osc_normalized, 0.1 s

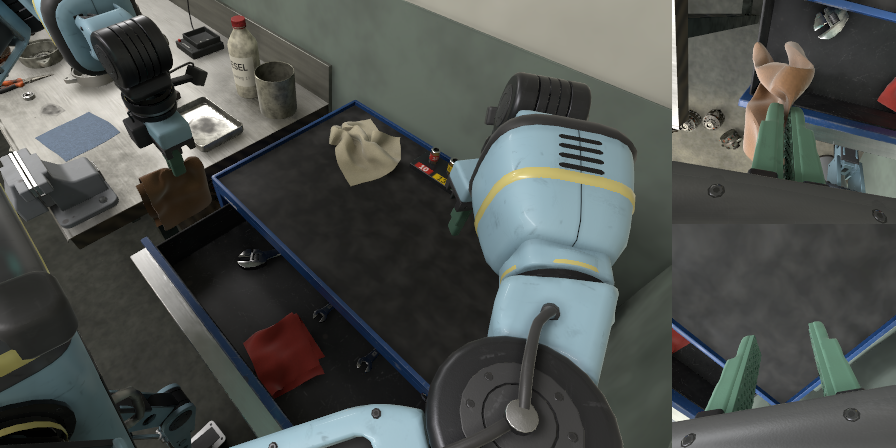R 583 -261 323, 5 9 -99, 84 -55 -1, 40. L 329 158 312, 0 10 -99, -2 -99 -10, 4. Base. Camera 188 -381 761, 44 45 -78, 73 -69 1

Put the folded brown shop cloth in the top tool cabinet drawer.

[0.000, 0.000, 0.000, 0.000, 0.000, 0.000, 0.27, -0.013, 0.003, -0.003, 0.000, 0.000, 0.000, 0.99, 0.000, 0.000, 0.000]
